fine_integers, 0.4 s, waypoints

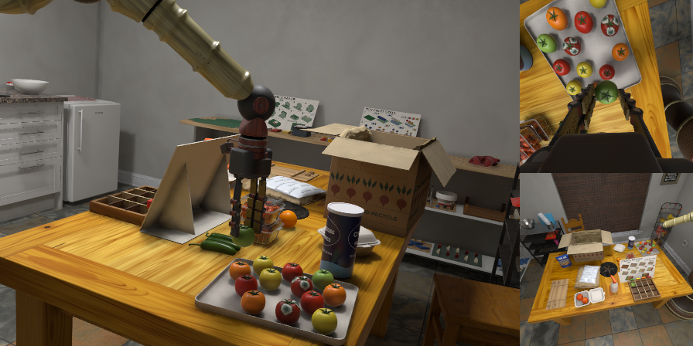R 613 -421 946, 0 -1 -100, -100 1 0, 48. Base. Camera -161 -1076 1302, 76 61 -22, 64 -76 11
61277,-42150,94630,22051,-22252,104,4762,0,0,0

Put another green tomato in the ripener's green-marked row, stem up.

59156,-33161,96505,22997,-21373,-10,4300,-11,50,2
